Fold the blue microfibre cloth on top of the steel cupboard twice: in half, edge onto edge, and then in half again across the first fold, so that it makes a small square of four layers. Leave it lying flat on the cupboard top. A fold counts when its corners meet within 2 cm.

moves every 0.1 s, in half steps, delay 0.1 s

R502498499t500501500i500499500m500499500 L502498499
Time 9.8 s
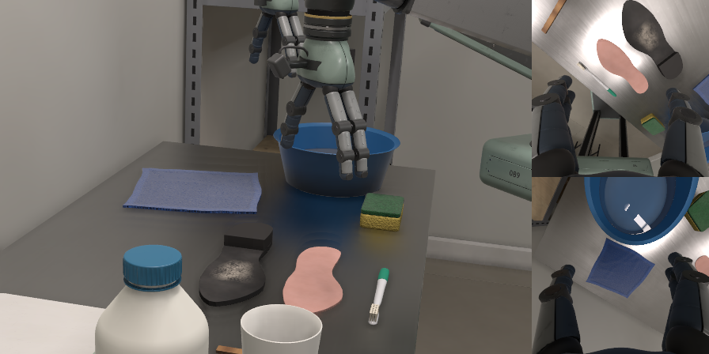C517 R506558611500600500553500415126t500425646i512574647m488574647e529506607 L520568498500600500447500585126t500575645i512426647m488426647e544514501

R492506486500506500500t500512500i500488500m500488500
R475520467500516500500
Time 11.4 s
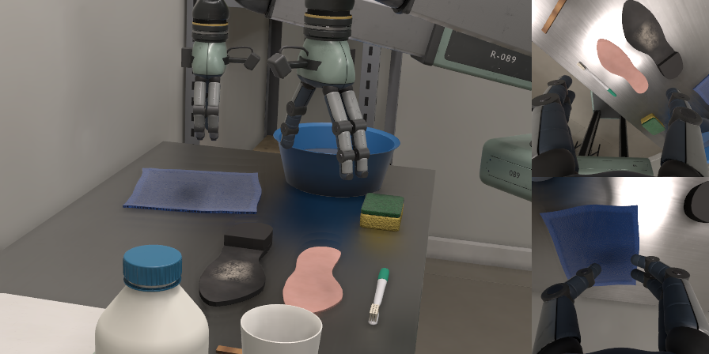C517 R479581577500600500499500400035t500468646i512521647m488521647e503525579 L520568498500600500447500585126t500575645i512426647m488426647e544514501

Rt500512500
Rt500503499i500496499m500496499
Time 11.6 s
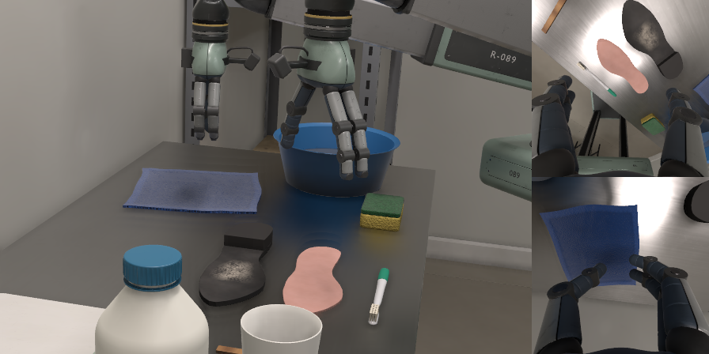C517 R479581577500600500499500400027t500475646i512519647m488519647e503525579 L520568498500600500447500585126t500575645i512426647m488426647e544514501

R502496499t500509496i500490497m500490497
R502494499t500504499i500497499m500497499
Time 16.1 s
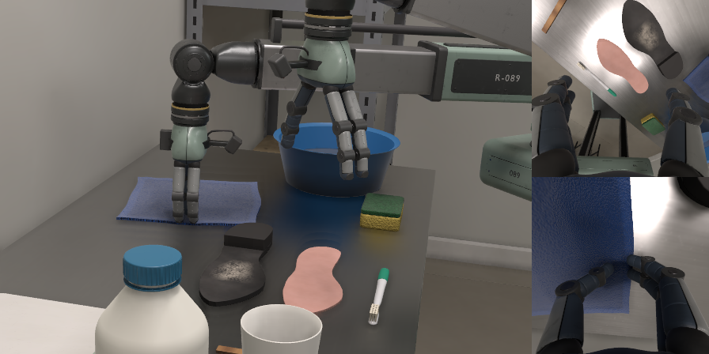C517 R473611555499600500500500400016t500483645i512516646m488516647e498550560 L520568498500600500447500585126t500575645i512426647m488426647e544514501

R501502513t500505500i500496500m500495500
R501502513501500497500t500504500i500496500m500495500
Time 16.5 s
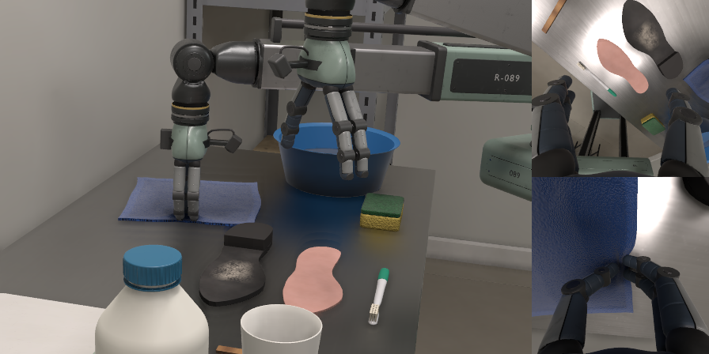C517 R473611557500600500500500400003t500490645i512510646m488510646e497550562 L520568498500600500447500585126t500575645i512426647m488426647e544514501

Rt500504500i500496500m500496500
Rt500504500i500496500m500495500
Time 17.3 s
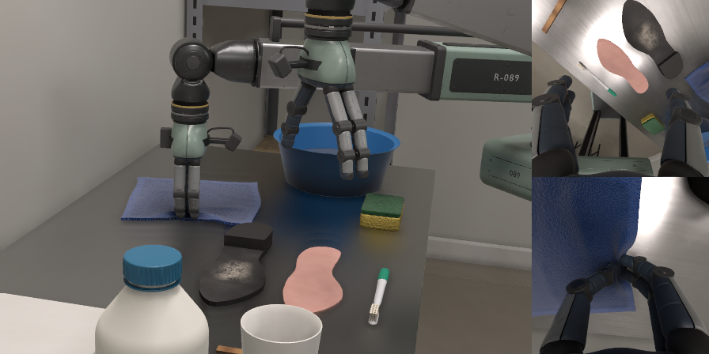C517 R473611558500600500500500400000t500493646i512507647m488506647e497550563 L520568498500600500447500585126t500575645i512426647m488426647e544514501

Rm500480490
Rt500524486
R501500502
R500480511
R501458522500498500500
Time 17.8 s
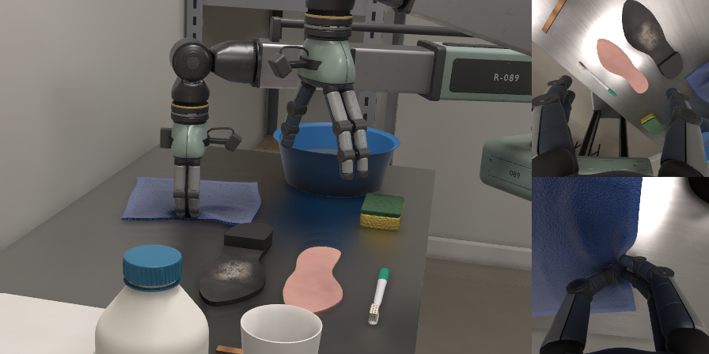C517 R473611558500600500500500400000t500493646i512507647m488506647e497550563 L520568498500600500447500585126t500575645i512426647m488426647e544514501

R500438539498498501500
R498428555494498501500
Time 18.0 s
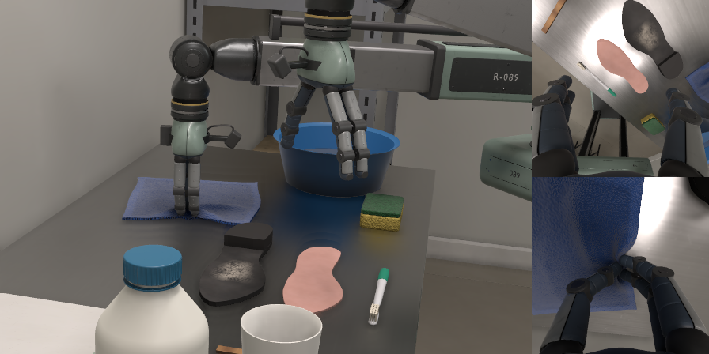C517 R473608560500600500501500400000t500493646i512507647m488506647e497547565 L520568498500600500447500585126t500575645i512426647m488426647e544514501

R498432571491498500500
R497442582487496499500
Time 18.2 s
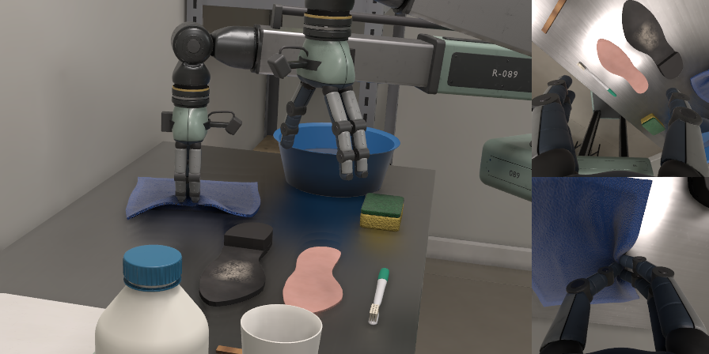C517 R472602564500600498501498400000t500493646i512507647m488506647e497542570 L520568498500600500447500585126t500575645i512426647m488426647e544514501

R497458593484496498500
R497474597480496500500
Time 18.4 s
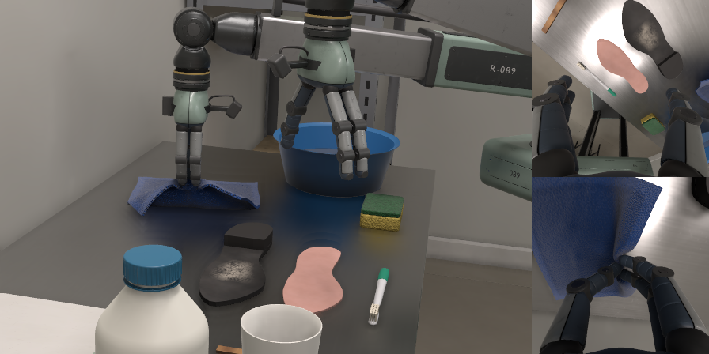C517 R472599569500600496502496400000t500493646i512507647m488506647e497540574 L520568498500600500447500585126t500575645i512426647m488426647e544514501

R498492601476496500500
R498508601473496499500
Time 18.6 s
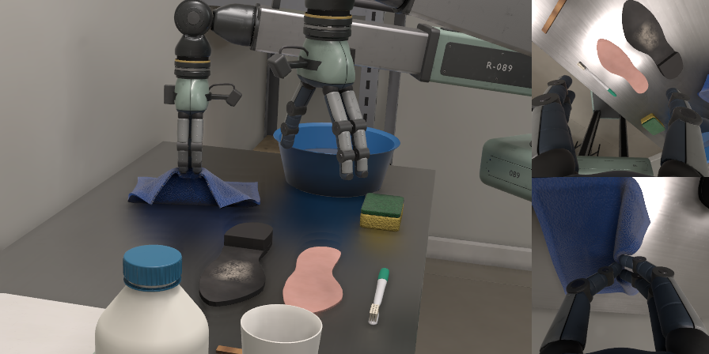C517 R472596578501599490503489401000t500493646i512507647m488506647e496538588 L520568498500600500447500585126t500575645i512426647m488426647e544514501

R498526599471496499500
R497538593470496500500
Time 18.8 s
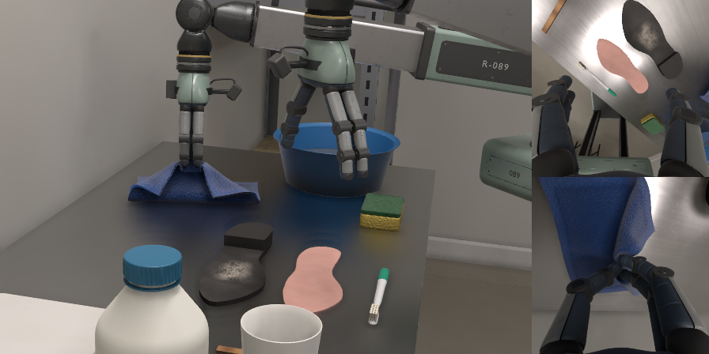C517 R472597584501599484504484401000t500493645i512507647m488506647e496539593 L520568498500600500447500585126t500575645i512426647m488426647e544514501

R498546584473496503500
R499546572478496505500
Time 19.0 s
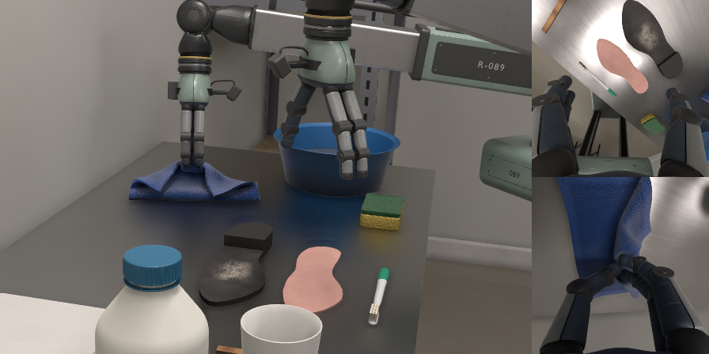C517 R471600593501597474506474404000t500493645i512507647m488506647e495544608 L520568498500600500447500585126t500575645i512426647m488426647e544514501

R500534550485498505500
hold
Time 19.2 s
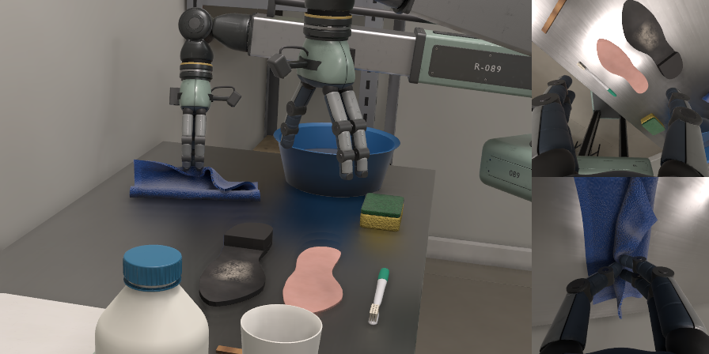C517 R471603597501595469507469405000t500494645i512507647m488506647e495546612 L520568498500600500447500585126t500575645i512426647m488426647e544514501

hold
hold
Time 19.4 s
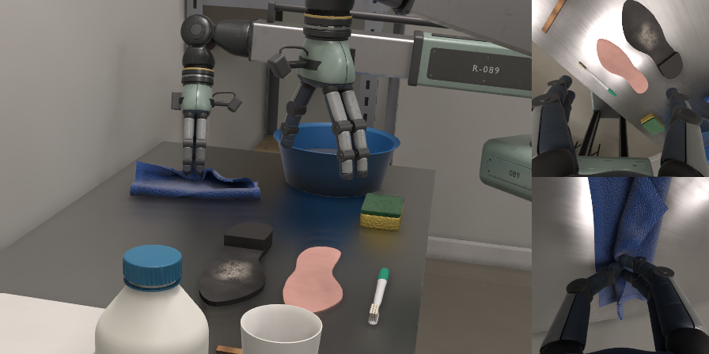C517 R471606600500594466507466406000t500494645i512507647m488506647e496549617 L520568498500600500447500585126t500575645i512426647m488426647e544514501

hold
hold
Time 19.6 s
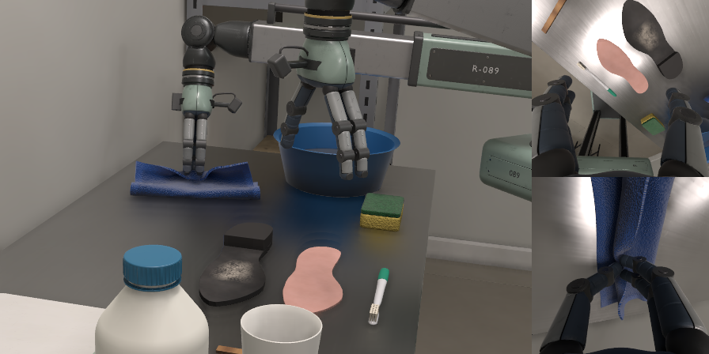C517 R471606601500594466507466406000t500494645i512507647m488506647e496549617 L520568498500600500447500585126t500575645i512426647m488426647e544514501

hold
hold
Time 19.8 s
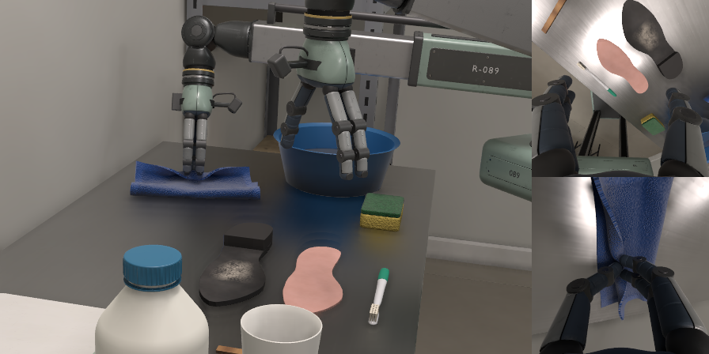C517 R471606601500594466507466406000t500494645i512507647m488506647e496549617 L520568498500600500447500585126t500575645i512426647m488426647e544514501

hold
hold
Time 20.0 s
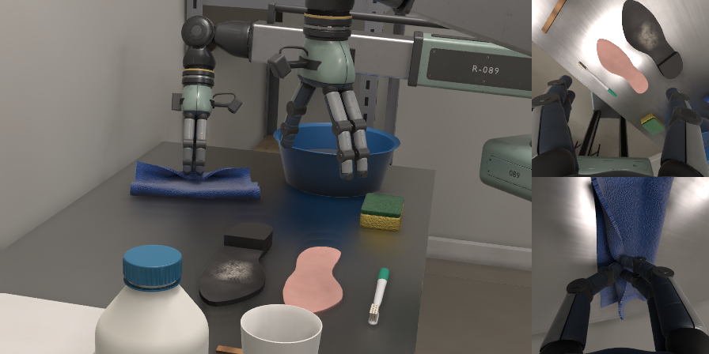C517 R471606601500594466507466406000t500494645i512507647m488506647e496549617 L520568498500600500447500585126t500575645i512426647m488426647e544514501

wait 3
Rt500517490i500486493m500486492
Rt500501496i500500497m500500497
Rt500487499i500512499m500513499
Rt500484501i500514500m500515500
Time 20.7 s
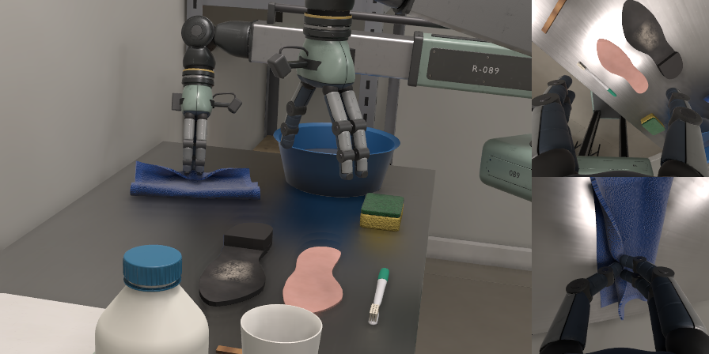C517 R471606601500594466507466406000t500492644i512508646m488507646e496549617 L520568498500600500447500585126t500575645i512426647m488426647e544514501

Rt500485502i500514501m500515501
Rt500493501i500506501m500507501
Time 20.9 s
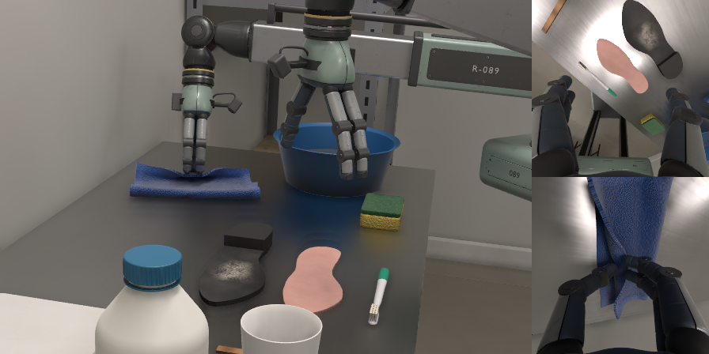C517 R471606601500594466507466406019t500481645i512518646m488517646e496549617 L520568498500600500447500585126t500575645i512426647m488426647e544514501

Rt500498500m500502500
R502496499t500501500
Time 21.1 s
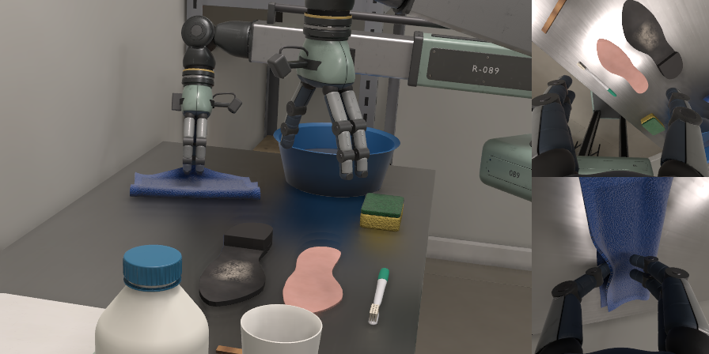C517 R471606601500594466507466406027t500477645i512522647m488522647e496549617 L520568498500600500447500585126t500575645i512426647m488426647e544514501

R503486501504504500500t500501500
R502474504510508498500
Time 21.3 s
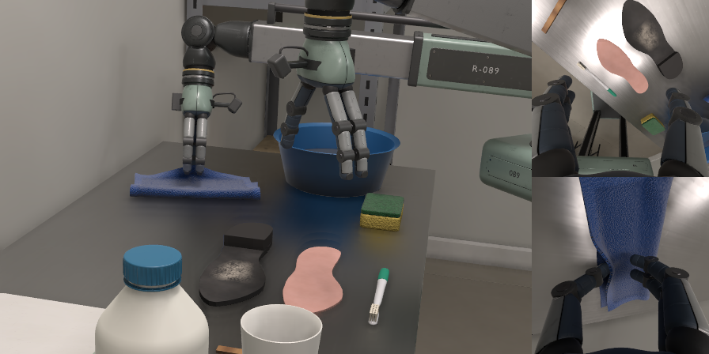C517 R471606601500594466507466406027t500478645i512521647m488521646e496549617 L520568498500600500447500585126t500575645i512426647m488426647e544514501

R502458505515516495500
R505448507520526496500
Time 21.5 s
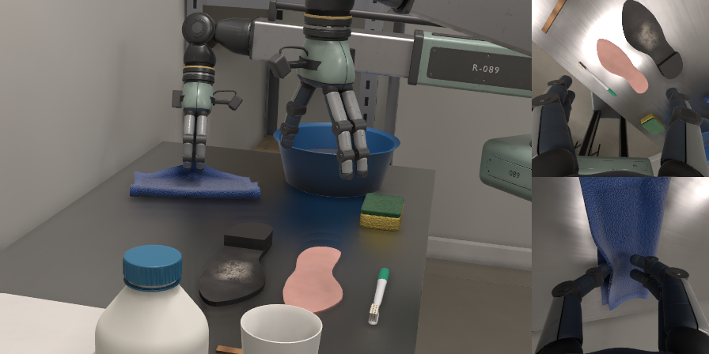C517 R471603601499595469504470405026t500478645i512521647m488521646e496546616 L520568498500600500447500585126t500575645i512426647m488426647e544514501

R512444503522544495500
R522442499522564495500
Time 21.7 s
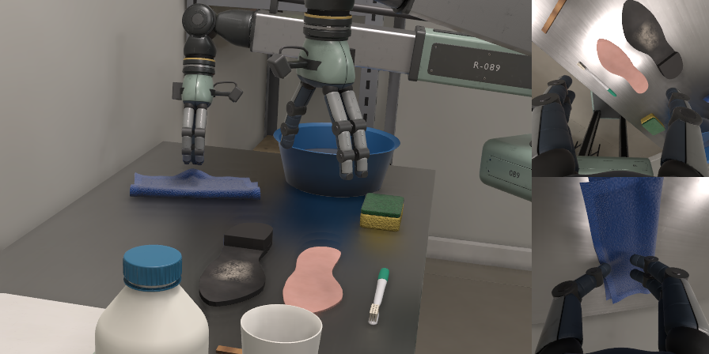C517 R471599602498597475495475403026t500478645i512521647m488521646e497542613 L520568498500600500447500585126t500575645i512426647m488426647e544514501

R528446494521580493500
R532452493519588494500
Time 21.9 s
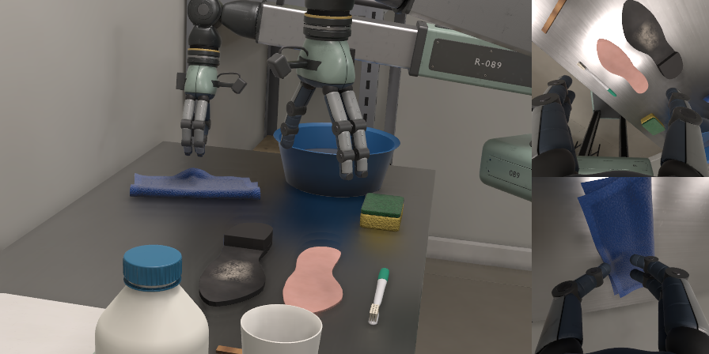C517 R473596602496598480481479404026t500478645i512521647m488521646e499540612 L520568498500600500447500585126t500575645i512426647m488426647e544514501

R533458490515592494500
R533462490512592493500
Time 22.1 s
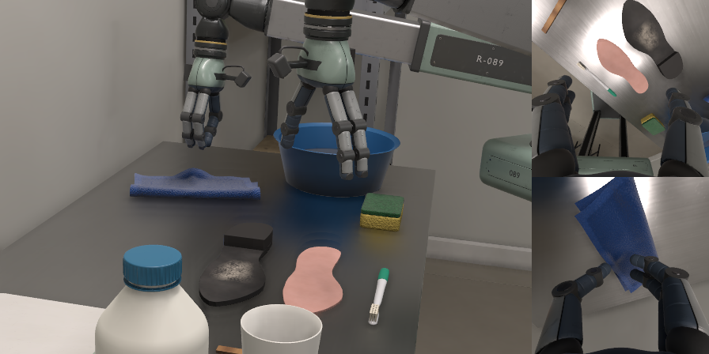C517 R476591602493599487452486413026t500478645i512521647m488521646e505534607 L520568498500600500447500585126t500575645i512426647m488426647e544514501

R534464487509594492500
R534466487509594490500
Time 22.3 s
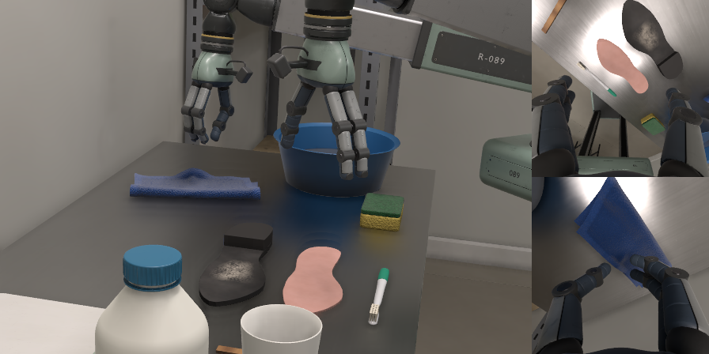C517 R478589601493599492432489427026t500478645i512521647m488521646e507532604 L520568498500600500447500585126t500575645i512426647m488426647e544514501

R534468487507594490500
R534468487506594489500
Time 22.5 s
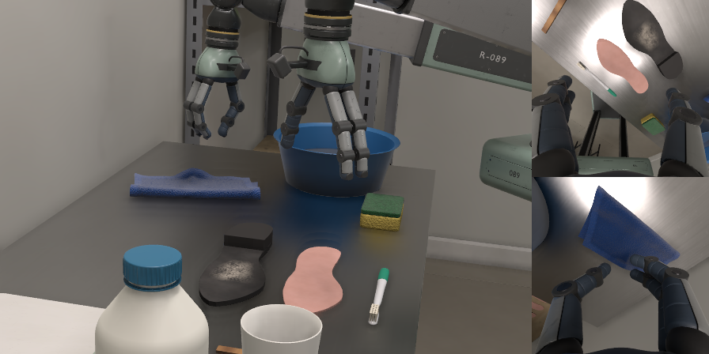C517 R481586600494600496416493447026t500478645i512521647m488521646e509530601 L520568498500600500447500585126t500575645i512426647m488426647e544514501

R532468488506594489500
R532468488503592488500
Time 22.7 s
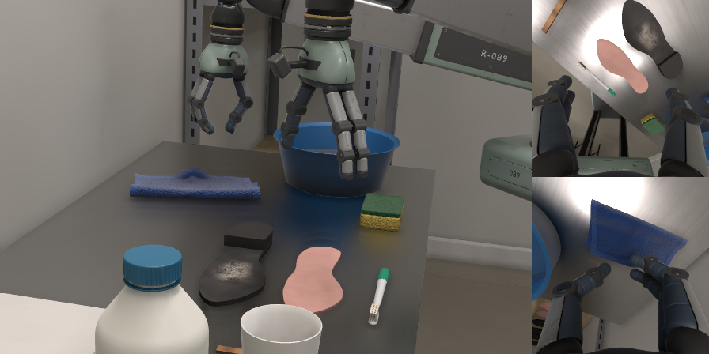C517 R483585599495600498407495463026t500478645i512521647m488521646e510529600 L520568498500600500447500585126t500575645i512426647m488426647e544514501

R525474491502570490500
R515484494502544495500
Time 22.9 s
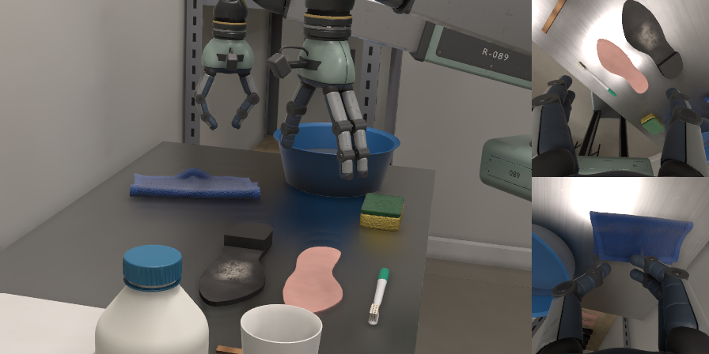C517 R486582598499600500400499492026t500478645i512521647m488521646e511526597 L520568498500600500447500585126t500575645i512426647m488426647e544514501

R507492497501520497500
hold
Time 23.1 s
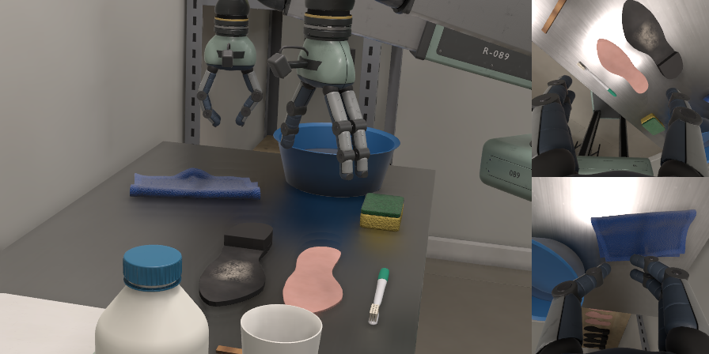C517 R486581598500600500400500499026t500478645i512521647m488521646e511526597 L520568498500600500447500585126t500575645i512426647m488426647e544514501

hold
hold
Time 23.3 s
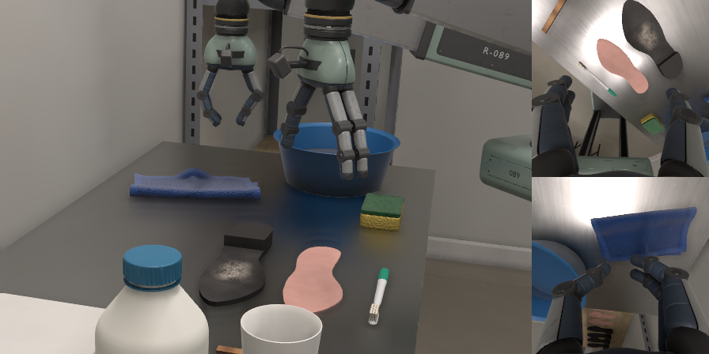C517 R486581598500600500400500501026t500478645i512521647m488521646e511525597 L520568498500600500447500585126t500575645i512426647m488426647e544514501

R513520494500498500500t500502500i500498500m500498500
R526546491500496500500t500503499i500497499
R543578483500492500500t500501500i500498500
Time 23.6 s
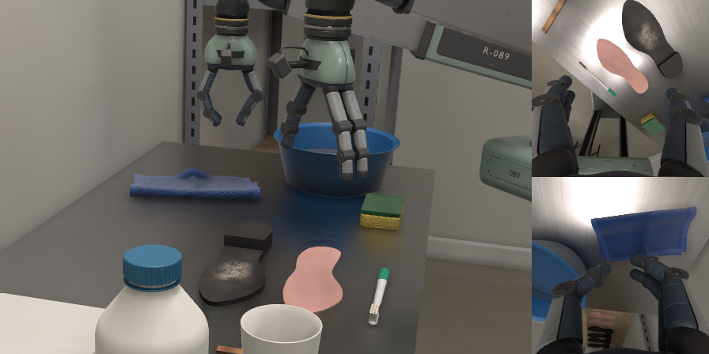C517 R487582598500600500400500501025t500478645i512521647m488521646e511526597 L520568498500600500447500585126t500575645i512426647m488426647e544514501

R550596480500492500500t500504499i500497499m500497499
R545600483500492500500t500499500i500501500m500500501
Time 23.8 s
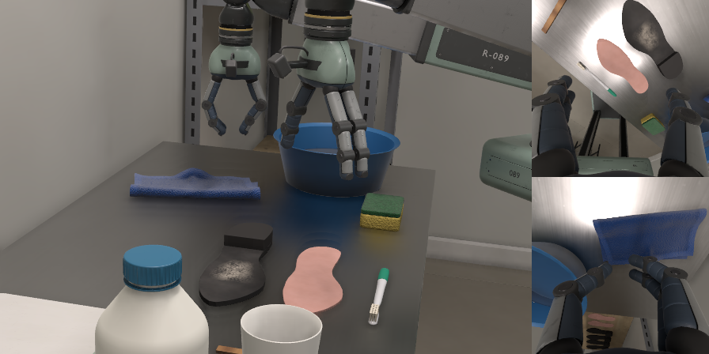C517 R489587597500600500400500499022t500480645i512519646m488520646e514530596 L520568498500600500447500585126t500575645i512426647m488426647e544514501

R532590488t500499500i500500501
R519562494t500499501i500501501m500500501
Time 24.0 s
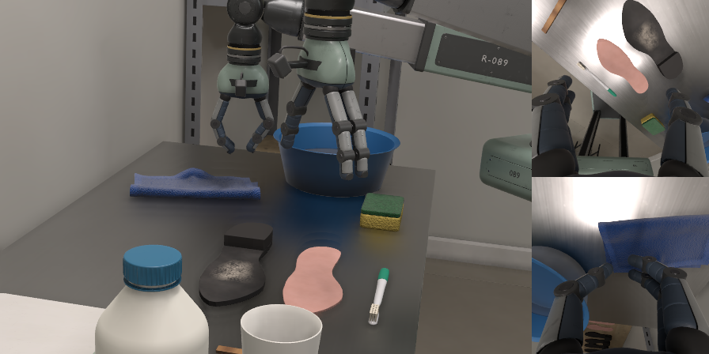C517 R494597595500600500400500496021t500481645i512519646m488519647e519540594 L520568498500600500447500585126t500575645i512426647m488426647e544514501

hold
hold
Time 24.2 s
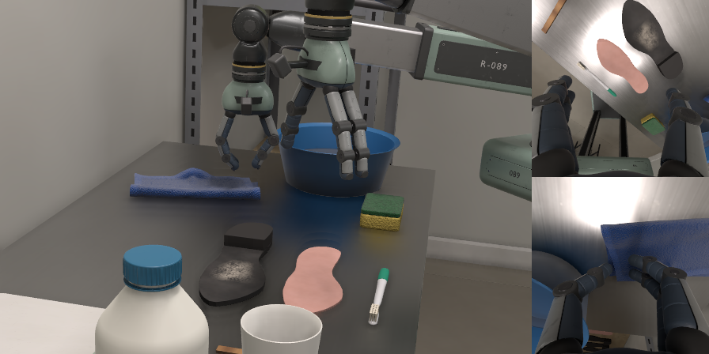C517 R495602595500600500400500496022t500480645i512519647m488519647e520544594 L520568498500600500447500585126t500575645i512426647m488426647e544514501

hold
hold
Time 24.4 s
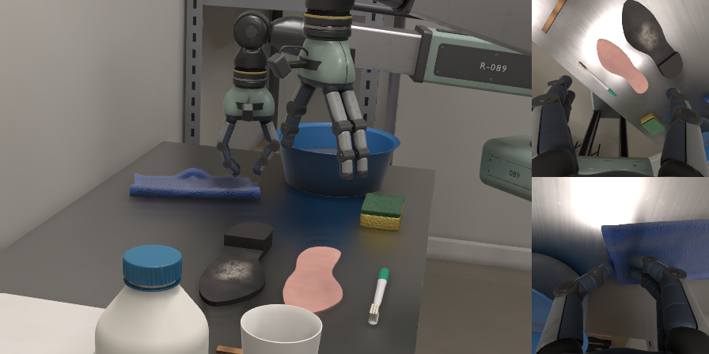C517 R495603595500600500400500495022t500480646i512519647m488519647e520544594 L520568498500600500447500585126t500575645i512426647m488426647e544514501

hold
R499518498
R499534498
